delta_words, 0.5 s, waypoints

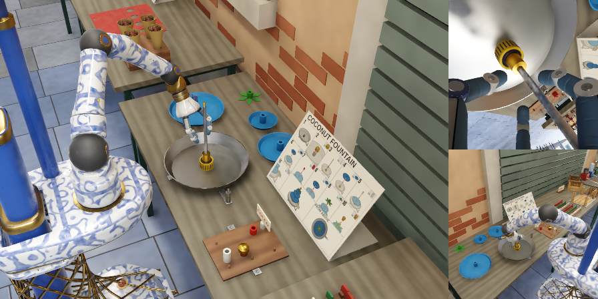R -94 1172 1416, 40 84 -36, 61 -54 -58, 51, tips 0 -31 146, 26 14 146, -35 20 147. Base. Camera 2046, 0 66 75, 100 0 0

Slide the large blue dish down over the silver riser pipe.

R left 43 up 37 away 63 tipnear 1 ccw 25 close 6t500500500i501501500m509495500 B500500500
